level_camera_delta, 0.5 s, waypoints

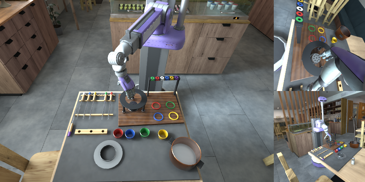R -48 672 655, -25 94 24, 78 35 -53, 93, tips 15 -10 122, 21 103 119, 4 105 123, -13 104 120, -29 100 99. Base. Camera 841, 2 72 69, 100 -3 0

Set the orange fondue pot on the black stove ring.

R526486477493518501474t500518500i500485504m500483500r500484500l501487505 B500500500
